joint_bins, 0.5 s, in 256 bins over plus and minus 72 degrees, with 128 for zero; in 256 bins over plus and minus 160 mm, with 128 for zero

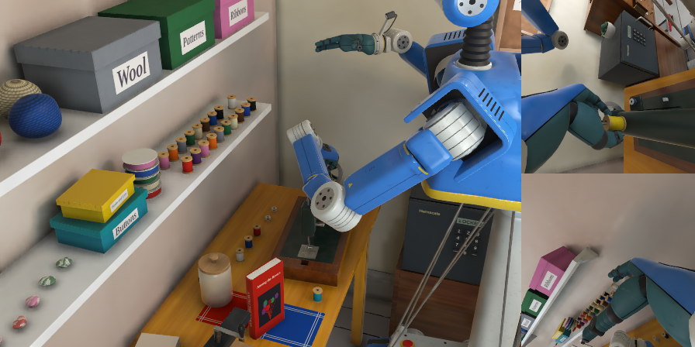R joints -15 52 37 144 89 -40 91, 420 -245 1279, 32 94 7, 94 -31 -12, 96, tips 15 -12 123, 21 106 124, 4 106 125. L joints 45 12 -52 88 74 -68 -84, 445 -175 894, 29 -33 -90, 74 67 -1, 23, tips 15 -21 124, 15 -73 126, 6 -44 71. Torso joints 664. Camera 141 1364 1761, 27 -83 -49, -96 -29 -3

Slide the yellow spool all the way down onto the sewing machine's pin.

128 128 128 128 128 128 128 255 128 128 128 128 128 128 128 128 128 130 131 130 136 129 124 135 59 128 128 128 128 128 128 128 128 128 128
